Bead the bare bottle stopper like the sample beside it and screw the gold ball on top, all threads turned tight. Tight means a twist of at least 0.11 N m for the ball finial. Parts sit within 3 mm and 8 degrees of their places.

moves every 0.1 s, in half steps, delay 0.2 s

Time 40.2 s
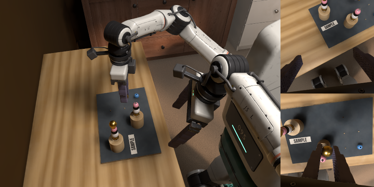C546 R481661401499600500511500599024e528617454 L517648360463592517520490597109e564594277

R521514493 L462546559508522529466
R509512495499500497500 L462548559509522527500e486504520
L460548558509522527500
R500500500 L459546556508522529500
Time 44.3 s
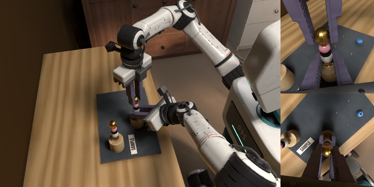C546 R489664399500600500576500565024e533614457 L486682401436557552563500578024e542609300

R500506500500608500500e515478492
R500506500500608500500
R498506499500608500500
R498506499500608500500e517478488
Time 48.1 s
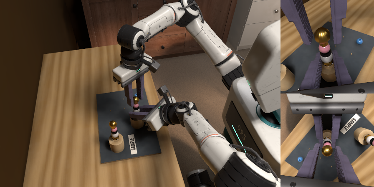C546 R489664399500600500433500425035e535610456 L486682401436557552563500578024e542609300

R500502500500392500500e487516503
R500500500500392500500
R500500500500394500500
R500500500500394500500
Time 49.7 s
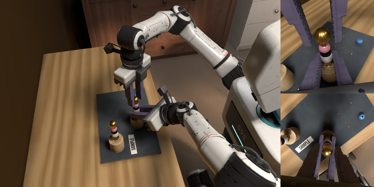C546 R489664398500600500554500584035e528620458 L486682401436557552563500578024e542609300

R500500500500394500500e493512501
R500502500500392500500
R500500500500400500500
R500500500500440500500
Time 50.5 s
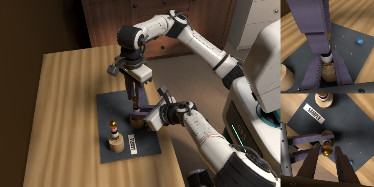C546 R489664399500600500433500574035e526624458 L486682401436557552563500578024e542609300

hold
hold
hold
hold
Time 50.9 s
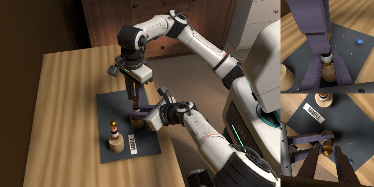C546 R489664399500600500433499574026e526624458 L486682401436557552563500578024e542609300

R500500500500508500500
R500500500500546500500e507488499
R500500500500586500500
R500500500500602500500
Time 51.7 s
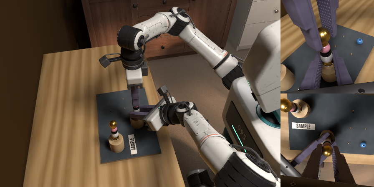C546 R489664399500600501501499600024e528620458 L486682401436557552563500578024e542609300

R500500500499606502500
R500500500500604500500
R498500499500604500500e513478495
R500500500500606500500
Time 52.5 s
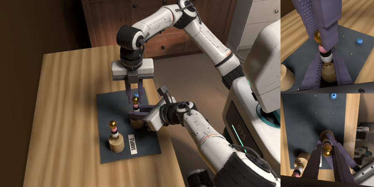C546 R489664398501600500600499493024e534612457 L486682401436557552563500578024e542609300

R499500502500604500500e518478491
R499500502500606500500
R500500500502606501500
R500500500502606501500e506490492
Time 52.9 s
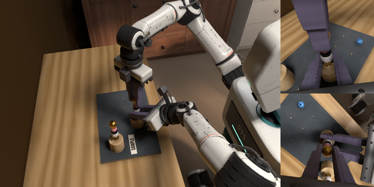C546 R489664399501600499563499423024e537607455 L486682401436557552563500578024e542609300

R500500500500606500500e499498497
R499500502500604500500e499498497
R500500500501604498500e498502499
R500498500501606498500e498500499
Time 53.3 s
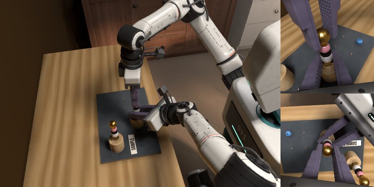C546 R489664398500600499487499401024e539605454 L486682401436557552563500578024e542609300

R500498500500606500500e498500499
R500500500500606500500e497502501
R500500500501606498500 L500502500
R500498500501606498500
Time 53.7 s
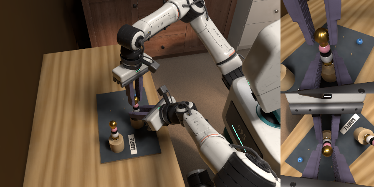C546 R489664398500600499419499441024e539605454 L486682401436557552563500578024e542609300

R500498500500598500500
R500498500500560500500
hold
hold
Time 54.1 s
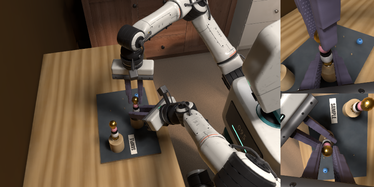C546 R489664399499600500401500517024e541602452 L486682401436557552563500578024e542609300

R500498500500500500500
hold
R500498500500500500511
hold
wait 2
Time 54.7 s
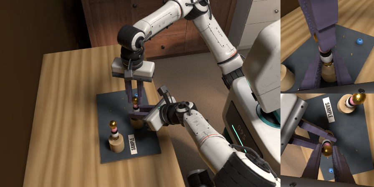C546 R489664399499600500403499525024e542602452 L486682401436557552563500578024e542609300

hold
hold
R500502500500454500500
R500502500500410500500
R499502502501396498500
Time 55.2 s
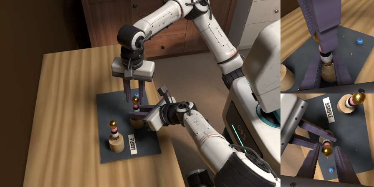C546 R489664398499600500403499525035e542601452 L486682401436557552563500578024e542609300

R500500500500396500500
R500500500500396500500
R500500500500394500500
R500500500500394500500
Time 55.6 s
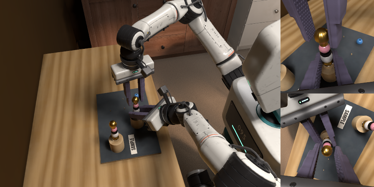C546 R489664398500600499412500453035e537607455 L486682401436557552563500578024e542609300

R500500500500394500500e488516505
R500500500500394500500
R500500500500396500500
R499502502500396500500
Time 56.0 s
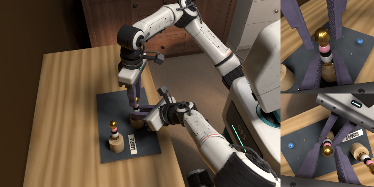C546 R489664399500600500474500403035e534612457 L486682401436557552563500578024e542609300

R500502500500394500500e490516502
R500500500500394500500
R500498500500394500500
R500500500500396500500
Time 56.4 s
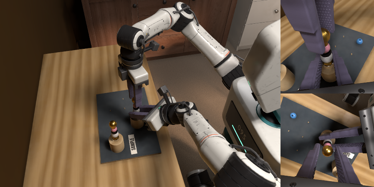C546 R489664399500600500552500415035e531616458 L486682401436557552563500578024e542609300

R500502500500396500500e491512500
R499502502500394500500e500498500
R500500500500394500500
R500500500500394500500e496502498
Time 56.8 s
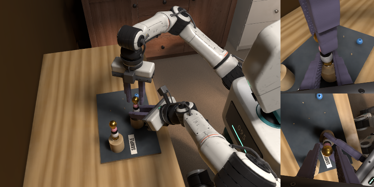C546 R489664399500600500598500479035e529620458 L486682401436557552563500578024e542609300

R500500500501394498500e504494497
R500500500500396500500
R498500499500396500500e502498501
R498500499500394500500e503494499
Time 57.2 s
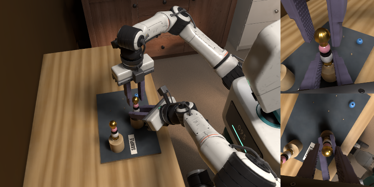C546 R489664399500600500582500558035e529620458 L486682401436557552563500578024e542609300

R500500500500394500500
R499502502500394500500e500500500
R500500500500394500500
R501498498500396500500e494508499
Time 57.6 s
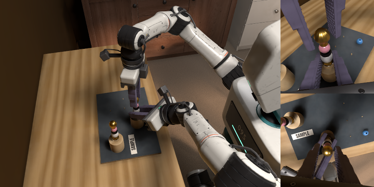C546 R489664399500600500515500599035e528620458 L486682401436557552563500578024e542609300

R500502500500402500500
R499500502500440500500
R499500502502480501500
hold
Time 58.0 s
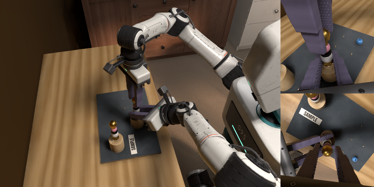C546 R489664398500600500440500580035e527622458 L486682401436557552563500578024e542609300

R501500498500500500476
hold
hold
hold
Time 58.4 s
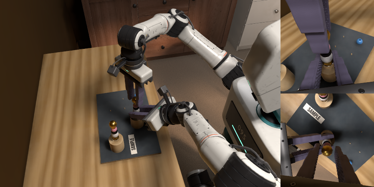C546 R489664399500600500433500574035e527622458 L486682401436557552563500578024e542609300

R500500500500508500500
R500500500500546500500
R500500500500586500500e510484498
R500500500500602500500
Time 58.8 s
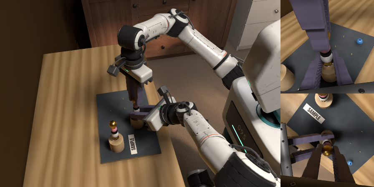C546 R489664398500600500435500576024e527622458 L486682401436557552563500578024e542609300

R499500502500604500500
R499500502500606500500e513480497
R499500502500606500500
R500500500500606500500
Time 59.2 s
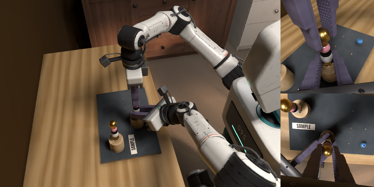C546 R489664398500600500501500600024e529619458 L486682401436557552563500578024e542609300

R500500500500606500500e513478495
R500500500500606500500
R500500500500604500500
R500500500500604500500e514480494
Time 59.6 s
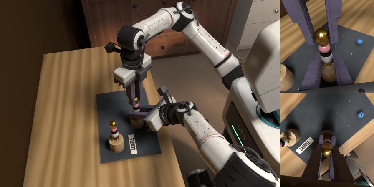C546 R489664399500600500574500567024e532615457 L486682401436557552563500578024e542609300

R500500500500606500500
R500500500500606500500
R500500500500606500500e515478492
R500500500500606500500
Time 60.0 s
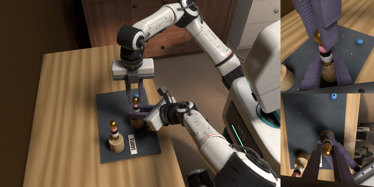C546 R489664398500600500600500493024e535611456 L486682401436557552563500578024e542609300

R500500500500604500500
R500500500500604500500
R500500500500606500500e507488495
R500500500500606500500e500500500
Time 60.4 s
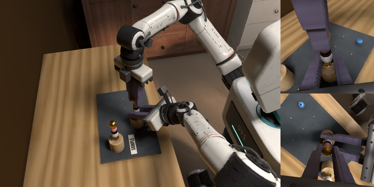C546 R489664399500600500563500422024e538606455 L486682401436557552563500578024e542609300

R500500500500606500500
R500500500500606500500e500500500
R500500500500604500500
R500500500500604500500e500500500
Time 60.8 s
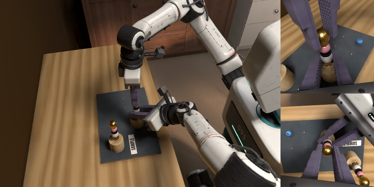C546 R489664399500600500487500401024e539605454 L486682401436557552563500578024e542609300

R500500500500606500500e496506503
R500500500500606500500
R500500500500606500500e497502501
R500500500500606500500
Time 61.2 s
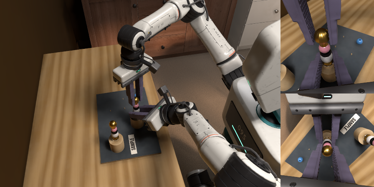C546 R489664398500600500419500441024e539605454 L486682401436557552563500578024e542609300

R499500502498598499500
R499500502500560500500
R500500500500520500500
hold
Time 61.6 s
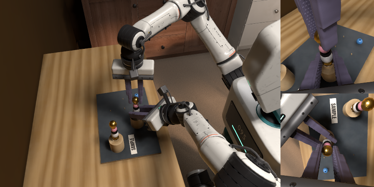C546 R489664399500600500401500517024e540604453 L486682401436557552563500578024e542609300

hold
R498500499500500500511
hold
hold
hold
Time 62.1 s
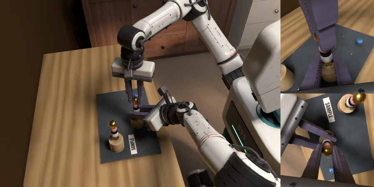C546 R489664399500600500403500526024e541603453 L486682401436557552563500578024e542609300

hold
hold
R500500500500454500500
R500500500500410500500
R499500502500396500500
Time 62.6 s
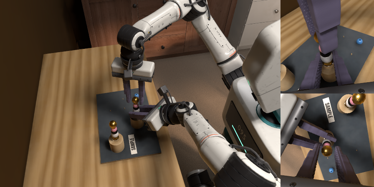C546 R489664398499600500402500521035e541603453 L486682401436557552563500578024e542609300

R499500502500394500500
R500500500500394500500e486518506
R500500500500396500500
R500500500500396500500
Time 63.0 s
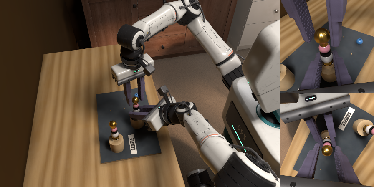C546 R489664399500600499417500444035e537608456 L486682401436557552563500578024e542609300

R500502500500394500500
R500500500500394500500e489516504
R500500500500394500500
R500500500500394500500
